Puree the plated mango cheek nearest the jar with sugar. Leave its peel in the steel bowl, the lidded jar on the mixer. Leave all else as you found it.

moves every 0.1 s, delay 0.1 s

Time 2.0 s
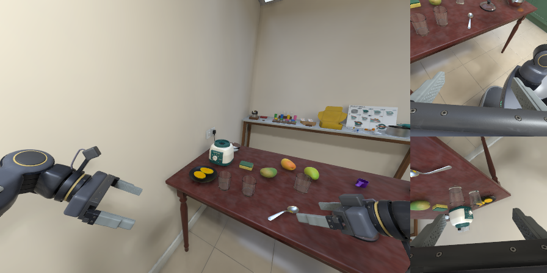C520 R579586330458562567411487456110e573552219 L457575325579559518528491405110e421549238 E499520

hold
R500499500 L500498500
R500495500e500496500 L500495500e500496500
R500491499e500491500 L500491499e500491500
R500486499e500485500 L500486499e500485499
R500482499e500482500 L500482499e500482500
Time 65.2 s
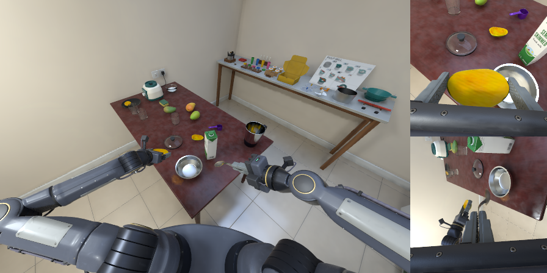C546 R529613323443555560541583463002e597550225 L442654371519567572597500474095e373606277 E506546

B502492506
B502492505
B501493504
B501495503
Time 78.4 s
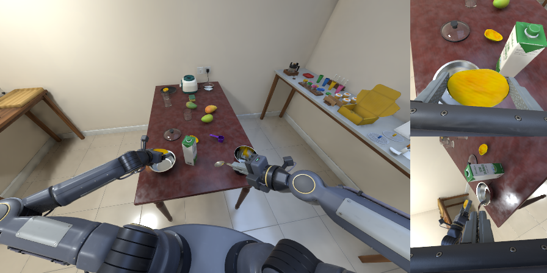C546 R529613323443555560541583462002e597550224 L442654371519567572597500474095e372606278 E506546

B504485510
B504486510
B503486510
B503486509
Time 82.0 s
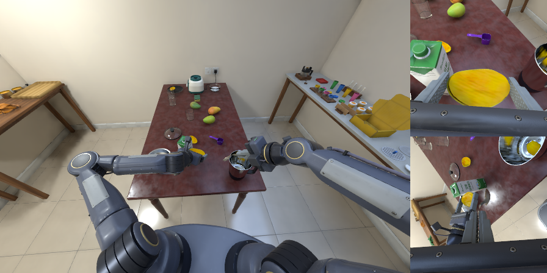C546 R537612337456575550553566448002e587541238 L495652369533564570590501457095e398612324 E506546

R522493536487502486500e481491550 L554500495500505500500
R521493536487502485500 L554502495500506500500
R521495534487502486500 L553505496499506500500
R520494532487502486500 L553503496499506500500
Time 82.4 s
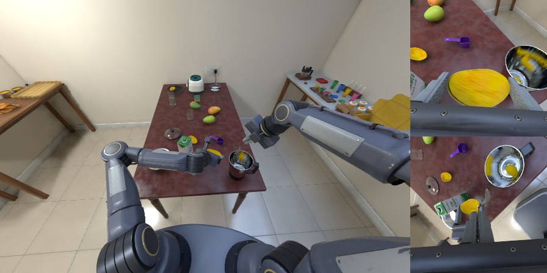C546 R546609352474590535563543435002e579538258 L517652367537564567587502450095e418614337 E506546

R520496531487501486500 L554505495499506500500e549506516
R519498528487501486500e478510551 L553506495499505500500e549507513
R518500523487500487500e479516547 L552506495499505500500e547506509
R517505516487499488500e487515528 L553506495499506500500e547506506
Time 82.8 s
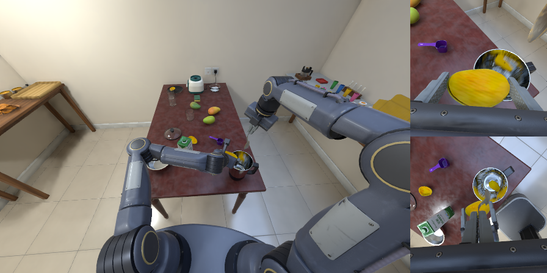C546 R555609366496599514567513427002e568542283 L542656365543566562582501443095e443617344 E506546

R515507509487497489500e484516537 L551505496499506500500e544505503
R512519494485494491500 L542508495499505500500e537507501
R507529482485492493500 L529512497499503500500
R503531479488493494500 L516513498
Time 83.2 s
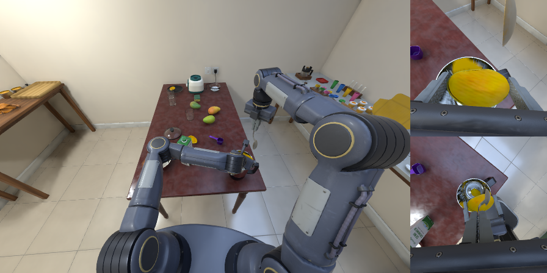C546 R560612369509600497571492430002e564546293 L560658364546567558578501438095e456618345 E506546

R498531485490495494500 L506516498
R494529496493498495500 L500514499
R492526502495499495500 L499511499
R494521504497500496500 L499506499
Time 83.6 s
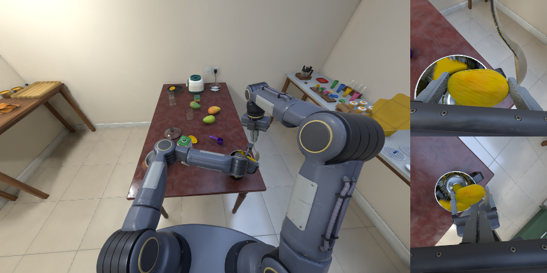C546 R561625363517597483575476438002e561549298 L564664364547567558577500437095e460621345 E506546

R495515502498500497500 L499502499
R497508501
hold
hold
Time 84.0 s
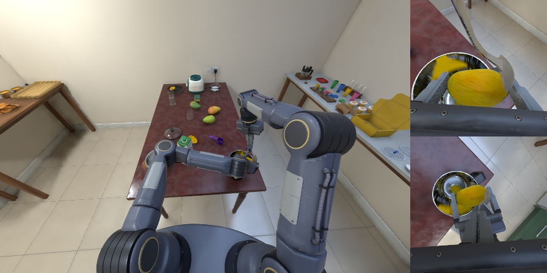C546 R559632365521596480574471439002e558552302 L564666364547567557577500437095e460622345 E506546

hold
hold
hold
L498499499
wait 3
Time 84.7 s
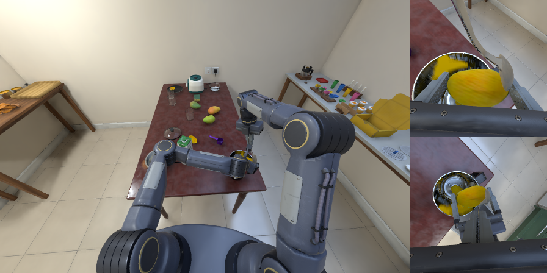C546 R559632365521596480574471439002e558552303 L564666364547567557577500437095e460622345 E506546

R500500498
R499502498
R499503498
R498505498
R498505498
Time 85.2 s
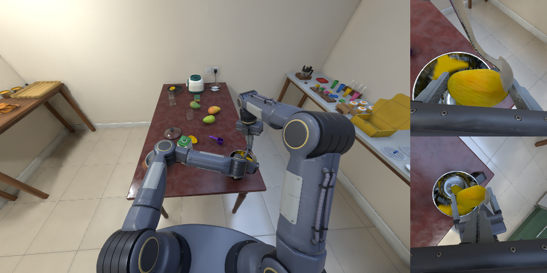C546 R559633365521596480574471439002e558552303 L564666364547567557577500437095e460622345 E506546

R498505498
R499505498
R500505499
R500504499
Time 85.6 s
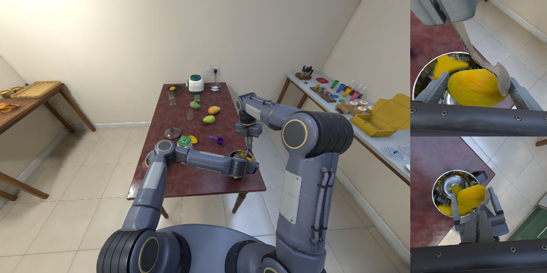C546 R558635364521596480574471439002e558552303 L564666364547567557577500437095e460622345 E506546

R500503499
R500502499500500499500
L499499499
hold
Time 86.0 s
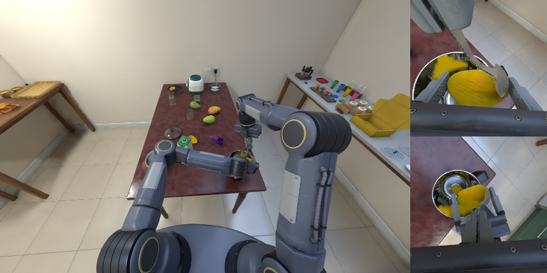C546 R558636365521596480573471439002e558553304 L564666364547567558577500437095e460622345 E506546

hold
R502501497501500501500 L499499499500500500506
R503500496502500502500
R505500495504500504500
R506500494505500505500
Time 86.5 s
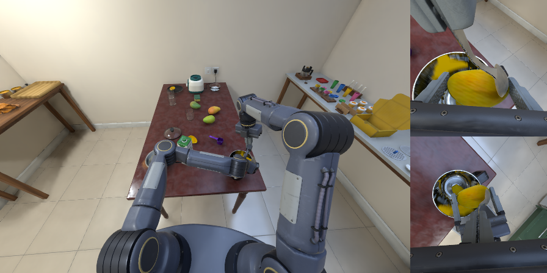C546 R558636364520596481574472438002e559552303 L564666364547567558577500437095e460622345 E506546

R507500493505500506500
R507500493505500506500
R507500493505500506500
R506500494504500505500 L499499499500500500509
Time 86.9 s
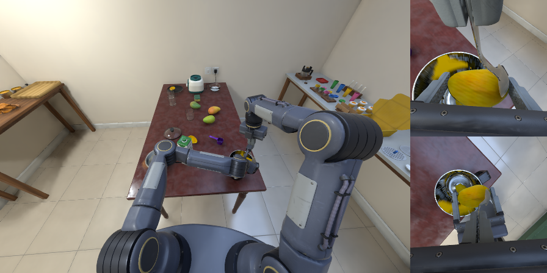C546 R560635362512599488576483437002e564549297 L564666364547567558577500437092e460622345 E506546

R506500494504500505500
R506500493505500505500
R506501493505500506500
R506501494505499506500
